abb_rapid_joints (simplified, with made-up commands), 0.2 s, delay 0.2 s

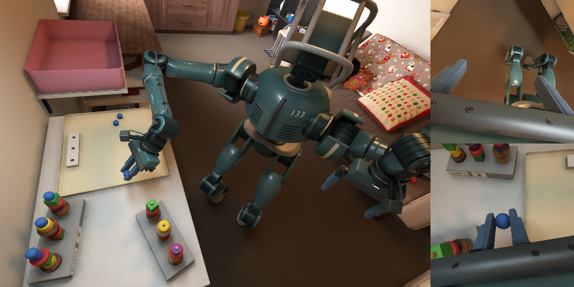R joints 98 52 -99 108 54 -79 -97, 565 -278 157, 59 -25 -77, -38 -92 0, 23. L joints 147 69 -108 121 -54 110 -125, 300 292 320, 0 0 -100, 0 -100 0, 110. Torso joints 296. Base. Camera 753 79 778, -60 -26 -76, -57 80 17
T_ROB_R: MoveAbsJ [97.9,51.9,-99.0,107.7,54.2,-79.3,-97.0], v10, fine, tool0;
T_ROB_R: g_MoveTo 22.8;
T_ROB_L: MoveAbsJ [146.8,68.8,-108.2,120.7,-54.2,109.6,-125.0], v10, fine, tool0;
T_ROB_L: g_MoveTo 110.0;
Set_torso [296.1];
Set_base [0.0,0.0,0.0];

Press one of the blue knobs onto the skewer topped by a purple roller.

T_ROB_R: MoveAbsJ [99.5,36.5,-97.2,102.0,57.2,-85.4,-91.2], v400, fine, tool0;
T_ROB_R: g_MoveTo 0.0;
T_ROB_L: MoveAbsJ [146.9,68.7,-108.1,120.4,-54.0,109.8,-125.1], v10, fine, tool0;
Set_torso [294.2];
Set_base [-0.1,0.1,0.0];
